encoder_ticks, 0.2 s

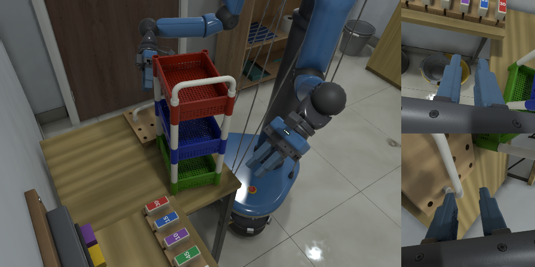R joints 7 1 93 51 -79 -4, 516 -98 873, 33 72 -60, -6 65 75, 31. L joints 50 -4 127 33 -84 143, 442 461 1014, 76 7 -64, 9 -100 0, 21. Torso joints 716. Base. Camera 790 786 1582, -35 -60 -72, -89 45 6
2128,2062,3111,2625,1149,1999,31,2620,2005,3489,2424,1092,3680,21,716,0,0,2048

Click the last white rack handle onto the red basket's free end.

2143,2060,3071,2634,1168,1951,31,2620,2005,3488,2424,1093,3679,21,717,0,0,2048
